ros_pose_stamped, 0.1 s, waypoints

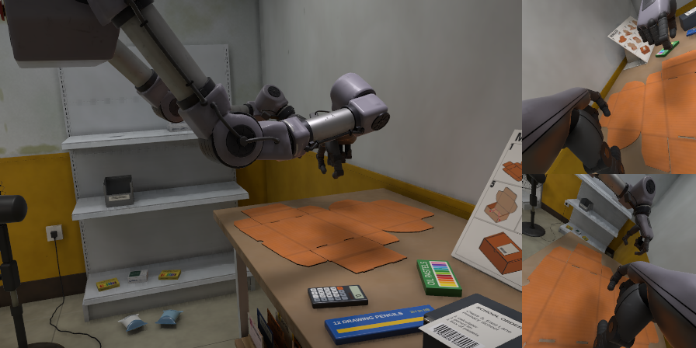R 549 -80 159, 0 0 -100, 33 95 0, 33, tips 16 13 111, 24 79 112, 5 44 75, -11 40 67, -27 37 60. L 658 175 161, 10 -12 -99, -62 77 -16, 33, tips 16 -13 111, 24 -79 112, 5 -44 75, -11 -40 66, -27 -37 60. Base. Camera -65 -916 387, 44 87 -21, 89 -46 -5
right_pose: {position: {x: 0.5487, y: -0.0795, z: 0.1593}, orientation: {x: -0.166, y: -0.986, z: 0.000, w: 0.000}}
right_gripper: {position: 0.0334}
right_thumb: {thumb_x: 0.0156, thumb_y: 0.0132, thumb_z: 0.1109}
right_index: {index_x: 0.0238, index_y: 0.0794, index_z: 0.1123}
right_middle: {middle_x: 0.0050, middle_y: 0.0437, middle_z: 0.0746}
right_ring: {ring_x: -0.0113, ring_y: 0.0400, ring_z: 0.0666}
right_little: {little_x: -0.0270, little_y: 0.0375, little_z: 0.0597}
left_pose: {position: {x: 0.6578, y: 0.1745, z: 0.1607}, orientation: {x: -0.333, y: 0.940, z: -0.074, w: 0.025}}
left_gripper: {position: 0.0333}
left_thumb: {thumb_x: 0.0155, thumb_y: -0.0132, thumb_z: 0.1109}
left_index: {index_x: 0.0238, index_y: -0.0794, index_z: 0.1123}
left_middle: {middle_x: 0.0050, middle_y: -0.0435, middle_z: 0.0747}
left_ring: {ring_x: -0.0113, ring_y: -0.0399, ring_z: 0.0656}
left_little: {little_x: -0.0270, little_y: -0.0375, little_z: 0.0597}
base: {forward: 0.0000, left: 0.0000, turn_left: 0.000}

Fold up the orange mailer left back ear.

right_pose: {position: {x: 0.5489, y: -0.0796, z: 0.1477}, orientation: {x: -0.166, y: -0.986, z: 0.000, w: 0.000}}
right_gripper: {position: 0.0335}
right_thumb: {thumb_x: 0.0155, thumb_y: 0.0138, thumb_z: 0.1107}
right_index: {index_x: 0.0238, index_y: 0.0802, index_z: 0.1125}
right_middle: {middle_x: 0.0050, middle_y: 0.0437, middle_z: 0.0747}
right_little: {little_x: -0.0271, little_y: 0.0379, little_z: 0.0605}
left_pose: {position: {x: 0.6578, y: 0.1746, z: 0.1489}, orientation: {x: -0.333, y: 0.940, z: -0.074, w: 0.025}}
left_thumb: {thumb_x: 0.0155, thumb_y: -0.0138, thumb_z: 0.1107}
left_index: {index_x: 0.0238, index_y: -0.0802, index_z: 0.1125}
left_ring: {ring_x: -0.0113, ring_y: -0.0399, ring_z: 0.0655}
left_little: {little_x: -0.0267, little_y: -0.0375, little_z: 0.0596}
base: {forward: 0.0001, left: 0.0002, turn_left: -0.001}
